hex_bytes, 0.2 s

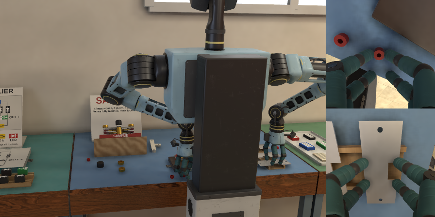R 496 636 1511, 0 100 0, 19 0 -98, 34, tips 19 -24 131, 19 26 131, -19 26 131, -19 -25 131. L 112 649 1378, 5 100 -7, 76 0 65, 14, tips 18 13 131, 19 -17 131, -19 -15 131, -19 16 131. Base. Camera 666, 0 26 96, 100 -2 0

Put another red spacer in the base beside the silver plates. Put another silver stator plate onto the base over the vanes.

800800800800800800D488007D77F98007D17F78007C77F78008327F58008007F3800800800FFF8007F280180081A8018008158018007E9800800800800
